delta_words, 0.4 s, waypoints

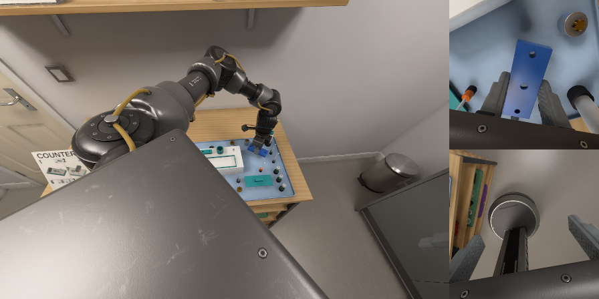R 409 340 -12, 0 100 0, 62 0 -78, 110. L 172 672 492, 0 100 0, 50 0 86, 37. Base. Head 52 54. Camera 732, 0 81 59, 100 0 0

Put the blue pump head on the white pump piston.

R near 1 L left 29 up 67 away 1 tipaway 0 close 10 B500500500 E499500
